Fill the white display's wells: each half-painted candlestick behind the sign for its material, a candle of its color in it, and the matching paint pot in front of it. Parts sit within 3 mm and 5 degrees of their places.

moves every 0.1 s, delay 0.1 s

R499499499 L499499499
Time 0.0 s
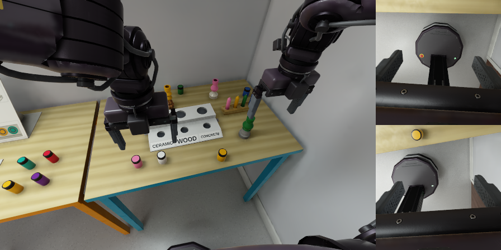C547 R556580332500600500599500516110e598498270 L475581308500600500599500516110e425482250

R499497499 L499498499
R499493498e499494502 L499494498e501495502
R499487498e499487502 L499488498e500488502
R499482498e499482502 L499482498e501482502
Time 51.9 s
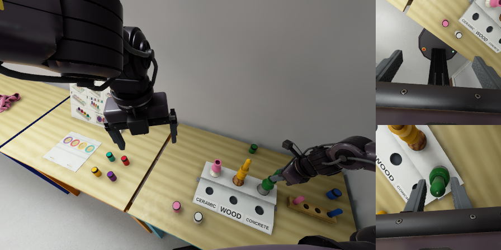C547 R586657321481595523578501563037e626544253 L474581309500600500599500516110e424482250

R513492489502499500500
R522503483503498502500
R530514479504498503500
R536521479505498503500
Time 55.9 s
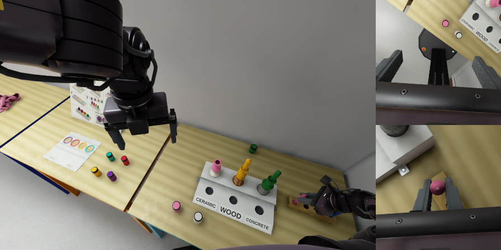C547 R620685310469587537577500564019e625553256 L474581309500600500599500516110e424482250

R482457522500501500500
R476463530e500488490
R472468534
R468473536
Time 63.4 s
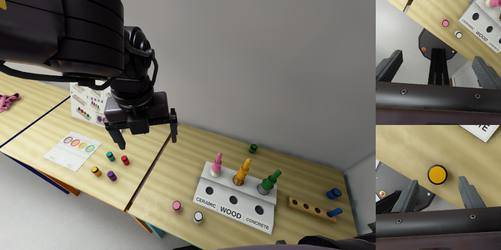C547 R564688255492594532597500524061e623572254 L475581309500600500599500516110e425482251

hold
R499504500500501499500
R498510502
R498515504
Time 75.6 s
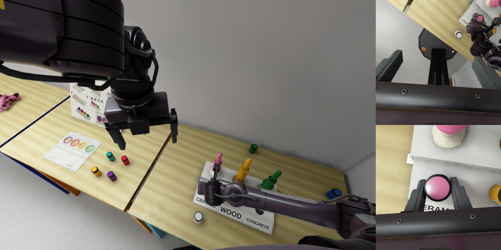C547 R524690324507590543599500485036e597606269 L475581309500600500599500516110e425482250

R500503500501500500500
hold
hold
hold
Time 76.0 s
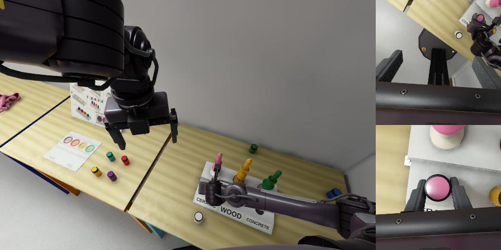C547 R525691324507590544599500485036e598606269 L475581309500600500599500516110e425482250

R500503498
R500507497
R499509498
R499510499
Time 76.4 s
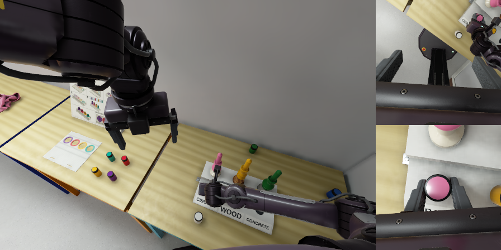C547 R525694324507590544599500485036e597606269 L475581309500600500599500516110e425482250

R499510499
R499508499
hold
hold
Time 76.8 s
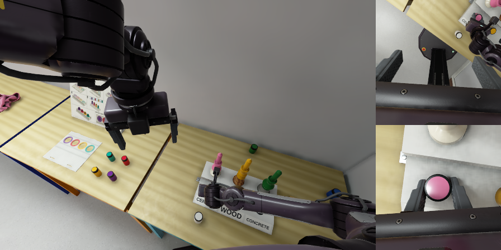C547 R525698324507590544599500485036e596607270 L475581309500600500599500516110e425482250

hold
R500501499500500500525
hold
hold
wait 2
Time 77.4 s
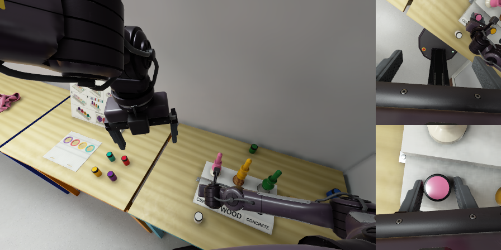C547 R525698324507590544599500485054e596607270 L475581309500600500599500516110e425482251

hold
hold
hold
R499492498
R499483498
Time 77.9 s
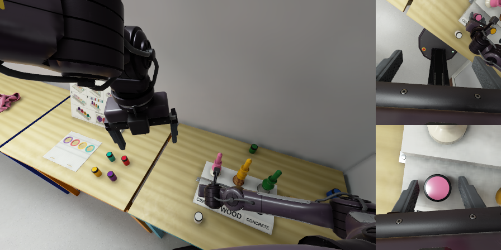C547 R525698324507590544599500485061e596607270 L475581309500600500599500516110e425482251

R499470497
R499458496
R499450496e507502480
R498446497499500500500e498512471
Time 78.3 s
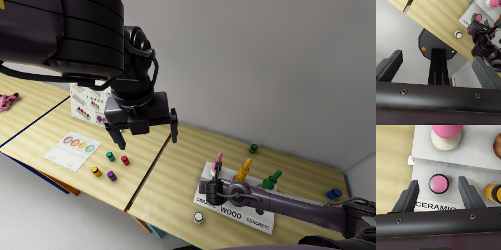C547 R524683323507590544599500485061e599605267 L475581309500600500599500516110e425482250

R500445499500499500500e486522458
R503445502500498500500e469532446
R508448506500497500500e449537442
R514451511500497499500e433533448
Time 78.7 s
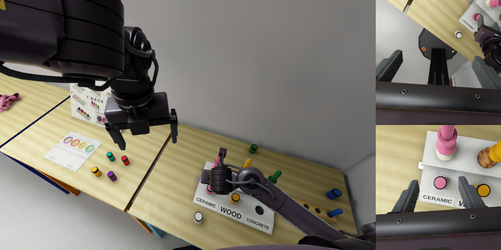C547 R525659324504590544599501488061e594614249 L475581309500600500599500516110e425482251

R522458518500496499500e425525462
R528466525500495499500
R535480530500495499500
R539492533500496500500
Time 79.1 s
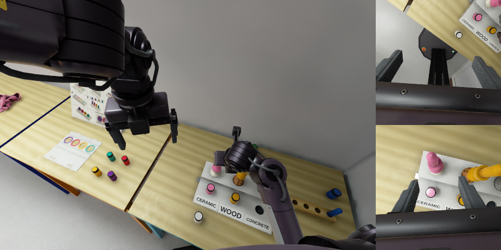C547 R536642333502590544600500495061e562625232 L475581309500600500599500516110e425482251

R541504533500497500500
R541513531
R542519529499500500500
R541523526499501500500
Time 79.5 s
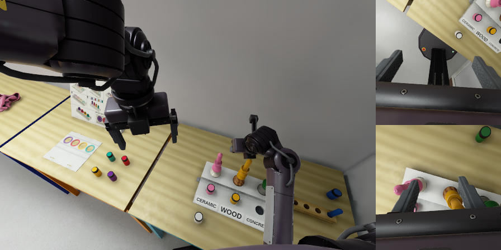C547 R555646346501590543600500498061e546626241 L475581309500600500599500516110e425482251

R539527525499502500500
R537531525499502500500
R535533525499503500500
R534534524499503500500
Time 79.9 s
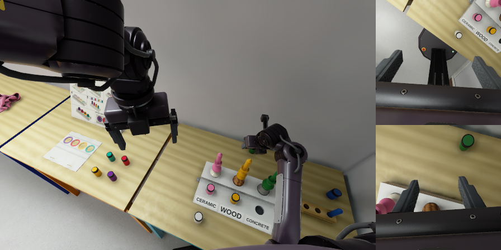C547 R572659357502591541600500496061e554626251 L475581309500600500599500516110e425482251

R531537524498502500500
R528538525499502500500
R525538525499502500500
R521537523
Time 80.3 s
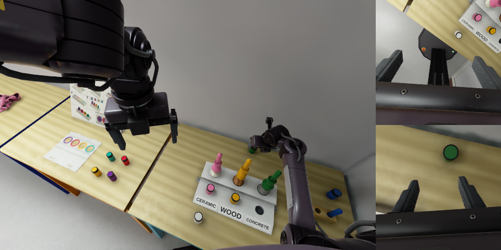C547 R585675368503592538600500492061e568623259 L475581309500600500599500516110e425482250

R515530519500501500500
R510522514
R505514509
R503508504
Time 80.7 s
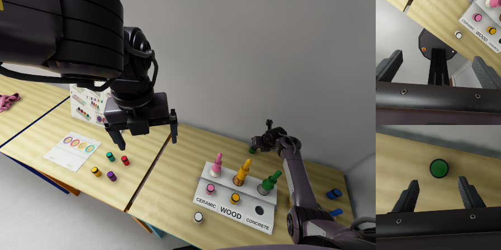C548 R592687376503593538600500491061e574618268 L475581308500600500599500516110e425482250

R500503501
hold
R499499499
hold
R499499499
R499503501
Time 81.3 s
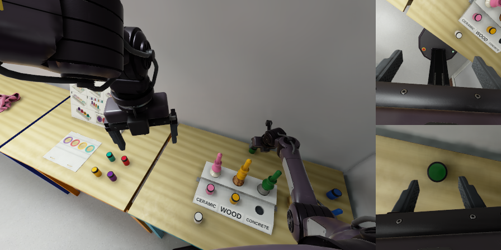C547 R593689377503593538600500491061e575617271 L475581308500600500599500516110e425482250

R499508504
R499513506501501499500
R500517507
R500518507
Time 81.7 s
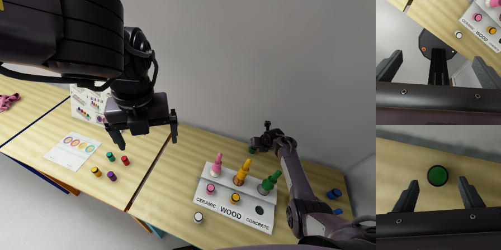C547 R592693379504592538600500490061e575616273 L475581308500600500599500516110e425482250

R500516506500500500487
R500512503
R500507502
R499503500
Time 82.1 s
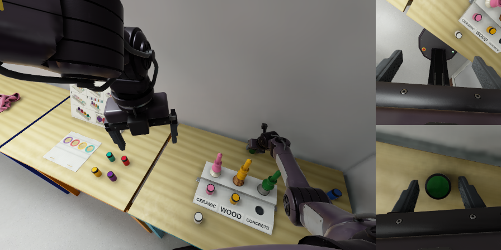C548 R593700382504592538600500490061e574613280 L475581308500600500599500516110e425482250

hold
hold
R499499498500500500481
hold
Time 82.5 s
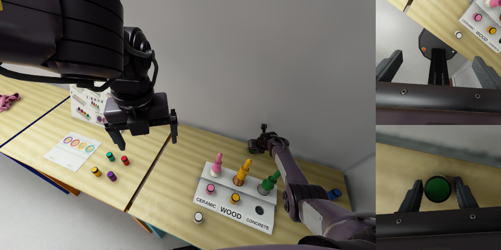C547 R593702383504592538600500490048e574612282 L475581308500600500599500516110e425482250

hold
hold
R499498498500500500492
hold
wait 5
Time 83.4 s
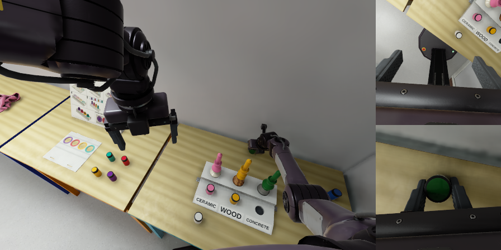C547 R593702382504592538600500490036e574612281 L475581308500600500599500516110e425482250

hold
R499491499
R499482499
R499469498
R500457497500501500500
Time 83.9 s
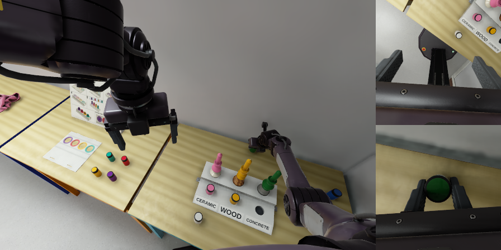C548 R593697382504592538600500490036e574613279 L475581308500600500599500516110e425482250

R505450494500503500500
R511449489500506500500
R518451484500509500500
R524455479500512500500
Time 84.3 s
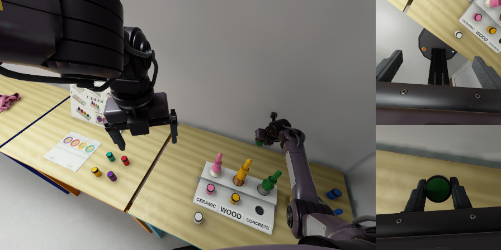C547 R597676379507592538599500484036e575617272 L475581308500600500599500516110e425482250

R529460475500514500500
R532463472500516500500
R532467469500517501500
R533471466499518500500
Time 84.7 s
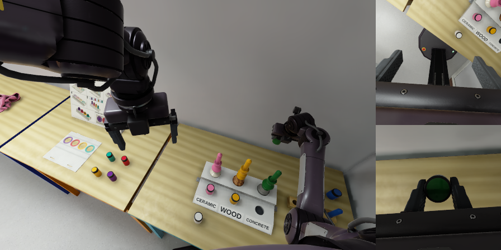C547 R610659368515592536593500462036e572620267 L475581308500600500599500516110e425482250

R532475465499518500500
R530478464500518500500
R527481461500518500500
R523483459500518500500
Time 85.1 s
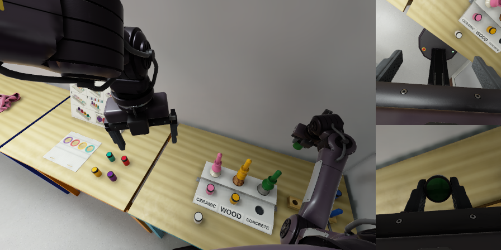C547 R624648353524592531579500439036e569622263 L475581308500600500599500516110e425482250

R516487455500518500500
R509490452500518500500
R495495450499514500500
R481501451499510500500e476507467
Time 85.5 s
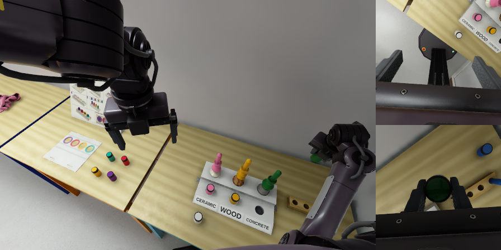C547 R630643333531592524560500420036e565624255 L475581308500600500599500516110e424482250

R469508457500506500500e473505461
R462513463e475500455
R458517469500501500500e483495448
R456521474e497490444
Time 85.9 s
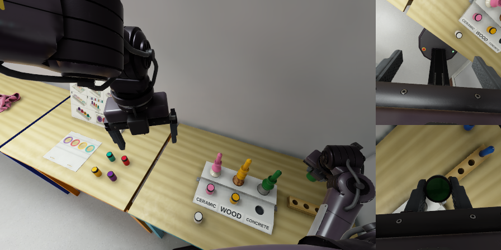C547 R616648316533592521554500416036e554626237 L475581309500600500599500516110e425482251

R456524478
R457526481500500500500
R458530484
R460535486500500501500
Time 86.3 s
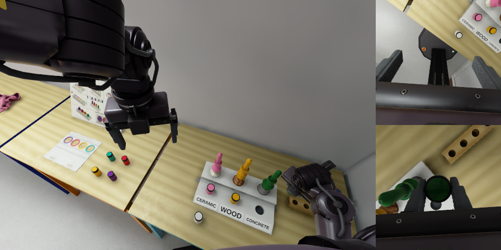C547 R597658307534592520553499415036e561619212 L475581309500600500599500516110e425482251

R463541488
R468544490500500501500
R477545491
R485542494
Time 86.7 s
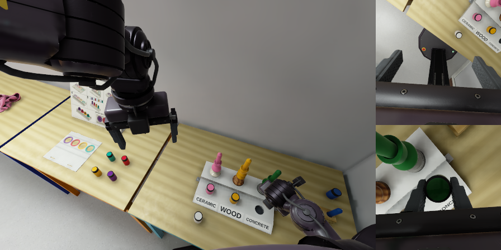C547 R582676303533592520553500415036e592604209 L475581309500600500599500516110e425482251

R492533496
R497524497
R499515498
R499508499
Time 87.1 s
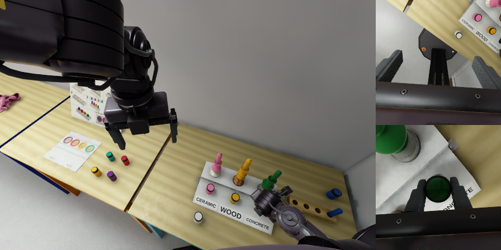C547 R579690301532592520553500415036e602601218 L475581309500600500599500516110e425482251

R499503499
hold
hold
hold
